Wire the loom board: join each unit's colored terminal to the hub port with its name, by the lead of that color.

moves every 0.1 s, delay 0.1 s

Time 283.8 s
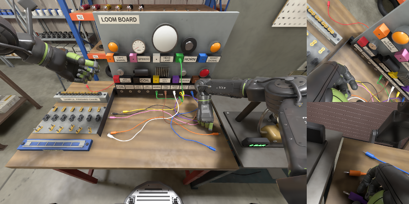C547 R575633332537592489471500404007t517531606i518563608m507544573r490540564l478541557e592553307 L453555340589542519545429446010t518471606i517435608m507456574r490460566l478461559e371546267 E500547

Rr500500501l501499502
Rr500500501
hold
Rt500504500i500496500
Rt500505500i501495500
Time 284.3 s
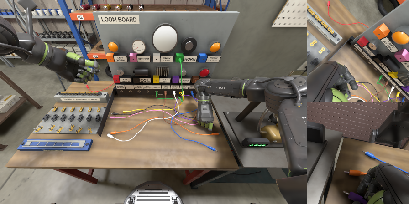C547 R575634332537592489471500404006t517531606i518562608m507543574r490540566l479540559e592553307 L453555340589542519545429446010t518471606i517435608m507456574r490460566l478461559e371546267 E500547

Ri501495500
Ri501495500
Rt500499499i500498499
R501500499t500501498i500497497m500500498r500501498l500500499
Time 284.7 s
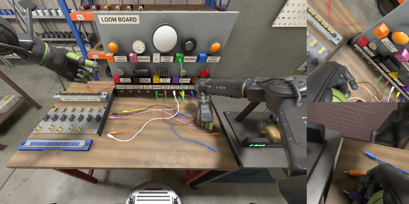C547 R575634332537592489471500404002t517534607i519558609m507544574r490540566l479540559e592553307 L453555340589542519545429446010t518471606i517435608m507456574r490460566l478461559e372546267 E500547

Rt501505497i501495496m500500497r500500497l500500497
Rm500500497r500500497l501500497
Rt501506497i501495498m500500497r500500497
R500500498t501506498m500500497r500500497l501501498
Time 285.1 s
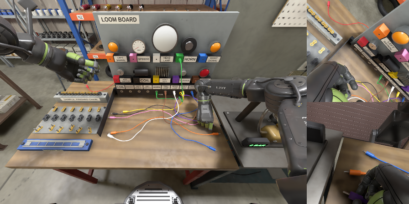C547 R575634332537592489471500404001t518535605i519557607m507544570r490540562l479540556e592554307 L453555340589542519545429446010t518471606i517435608m507456574r490460566l478461559e371546267 E500547

Rm500500497r500500497l500500498
R501501499m500500497r500500497l500500498
Rm500500497r500501497l500500498
R501500499
